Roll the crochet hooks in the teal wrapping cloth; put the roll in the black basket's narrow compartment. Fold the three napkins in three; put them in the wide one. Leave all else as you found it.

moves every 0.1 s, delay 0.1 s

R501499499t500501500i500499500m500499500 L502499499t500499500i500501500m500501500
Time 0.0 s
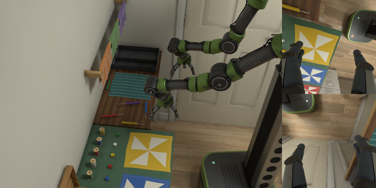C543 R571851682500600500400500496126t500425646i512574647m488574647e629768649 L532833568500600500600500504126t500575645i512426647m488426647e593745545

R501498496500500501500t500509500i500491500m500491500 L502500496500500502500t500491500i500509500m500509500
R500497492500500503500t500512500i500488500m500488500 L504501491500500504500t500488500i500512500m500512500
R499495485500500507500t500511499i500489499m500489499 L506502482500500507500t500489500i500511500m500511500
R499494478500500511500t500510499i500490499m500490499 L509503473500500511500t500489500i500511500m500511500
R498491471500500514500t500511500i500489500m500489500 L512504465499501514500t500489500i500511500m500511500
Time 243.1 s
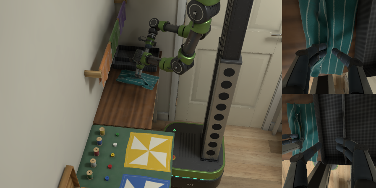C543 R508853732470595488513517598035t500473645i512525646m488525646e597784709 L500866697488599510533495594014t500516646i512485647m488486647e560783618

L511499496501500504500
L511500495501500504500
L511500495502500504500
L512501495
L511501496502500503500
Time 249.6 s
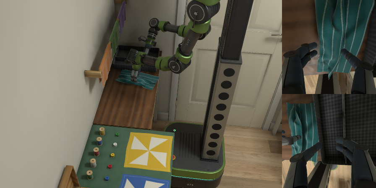C543 R508853732471595488513517598035t500473645i512525646m488525646e597784709 L494864690495600502534500594062t500540646i512462647m488461647e554781621

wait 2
L500500500
L500501500
L500503499499500499500
L500504499
L499505499499500498500
L499506498499500498500
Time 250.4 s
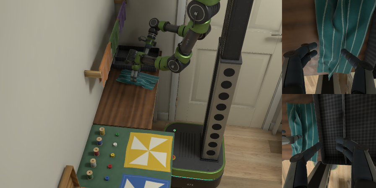C543 R508853732470595488513517598035t500473645i512525646m488525646e597784709 L493866690496600501534500594062t500540646i512462647m488461647e553781622

L499507498499500498500
L499507498499500498500
L499507499
L500507499500500499500
L500507499500500499500
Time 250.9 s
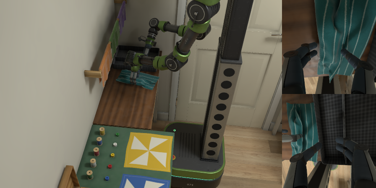C543 R508853732470595488513517598035t500473645i512525646m488525646e597784709 L493869689499600500534501594062t500540646i512462647m488461647e550780624

L500506498
L500506499
L500506499
L500505499
hold
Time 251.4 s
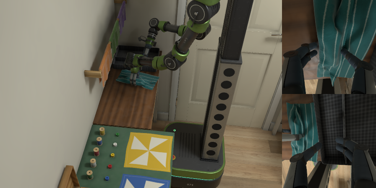C543 R508853732471595488513517598035t500473645i512525646m488525646e597784709 L493872689500600500534501594062t500540646i512462647m488461647e548779625

hold
L501500499
hold
hold
hold
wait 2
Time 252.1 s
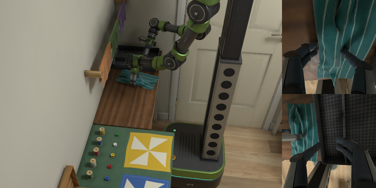C543 R508853732470595488513517598035t500473645i512525646m488525646e597784709 L493872689500600500534501594062t500540646i512462647m488461647e548779625

Lt500495500i500505500m500505500
L500499498
L500499497t500495500i500505500m500505500
Lt500495500i500505500m500506500
L500500497t500495500i500505500m500506500
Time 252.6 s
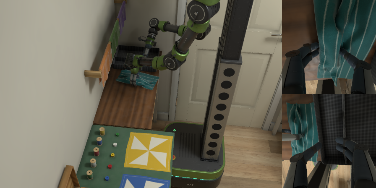C543 R508853732470595488513517598035t500473645i512525646m488525646e597784709 L492872689500600500534501594051t500535646i512467647m488467647e548779625

L500500497t500495500i500505500m500506500
L500500497t500495500i500505500m500506500
L500499497t500494500i500505500m500506500
L500499497t500494500i500505500m500506500
L500499497t500494500i500505500m500506500
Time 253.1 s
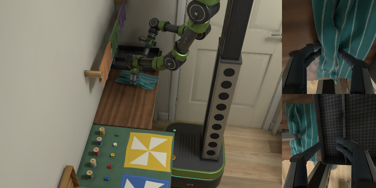C543 R508853732470595488513517598035t500473645i512525646m488525646e597784709 L492872688500600500534500594038t500529646i512474647m488474647e548779624

L500500497t500499499i500505500m500507499
L500500497t500499499i500506500m500507499
Li500506500m500507499
Lt500498499i500506499m500507499
Lt500498499i500507499
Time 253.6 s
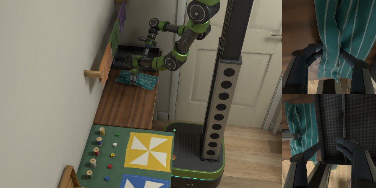C543 R508853732471595488513517598035t500473645i512525646m488525646e597784709 L492872687500600499534501594037t500532646i512478647m488479647e549779624

Lt500498499m500507499
L501500499t500499500i500506500
Lt500499500i500506500m500506500
Lt500499499i500506499m500506499
Lt500499499i500507499m500507499
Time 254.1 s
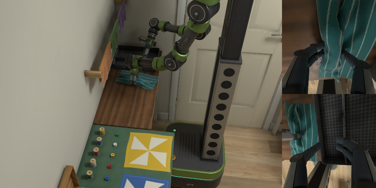C543 R508853732470595488513517598035t500473645i512525646m488525646e597784709 L492872687500600499534501594037t500536646i512482647m488482647e549779624

Lt500499499i500507499m500507499
Lt500499500i500507499m500507499
Lt500499500i500507499m500507499
Lt500499500i500507499m500507499
Lt500500499i500507499m500507499
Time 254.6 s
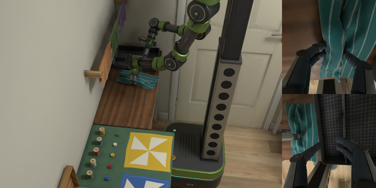C543 R508853732470595488513517598035t500473645i512525646m488525646e597784709 L492872687500600499534501594037t500540646i512487647m488487647e549779624

Li500507499m500507499
Lt500499500i500507499m500507499
Lt500499500i500507499m500507499
Lt500499500i500507499m500507499
Lt500499500i500507499m500508499
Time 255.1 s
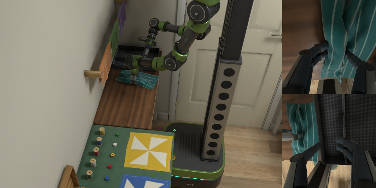C543 R508853732470595488513517598035t500473645i512525646m488525646e597784709 L492872687500600499534501594037t500545645i512492648m488492648e549779624

Lt500499500i500507499m500508499
Lt500499500i500507499m500504499
Lt500495500i500504498m500505497
Lt500491500i500505497m500506497
hold
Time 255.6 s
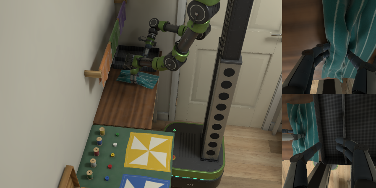C543 R508853732471595488513517598035t500473645i512525646m488525646e597784709 L492872687500600500534501594036t500548645i512495647m488495647e549779624

hold
hold
hold
hold
hold
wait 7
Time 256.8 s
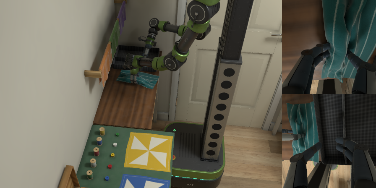C543 R508853732470595488513517598035t500473645i512525646m488525646e597784709 L492872687500600500534500594035t500547645i512495647m488495647e549779624

hold
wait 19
R501499499501499500500 L501500497
R501498498501497500500 L500500495499501501500
R500497497502495501500 L500499491498501501500
R500497495503493501500 L499499487498502501500
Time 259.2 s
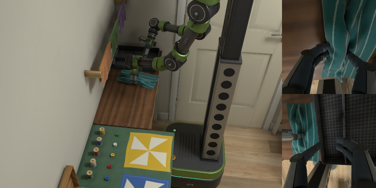C543 R508853732471595488512516598035t500473645i512525646m488525646e597784709 L492872686500600499534501594035t500547645i512495647m488495647e549780623

R500496494504492501500 L499499484498504501500
R500496494505491501500 L498499482498505501500
R500495494505490502500 L498499481498506501500
R500495493505489502500 L498499480498507501500
R500495493505489501500 L499499481498508501500
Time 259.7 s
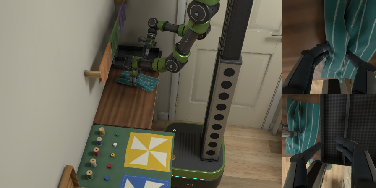C543 R508851730470595490499510599035t500473645i512525646m488525646e598784709 L491872680498600497540504592035t500547645i512495647m488495648e550780621

R500495494505489501500 L499499482498508501500
R500495494505489501500 L499500484498508501500
R500496494505489502500 L499500486498508500500
R500496494505489502500 L499500488499508500500
R500495493505489501500 L500500489499508500500
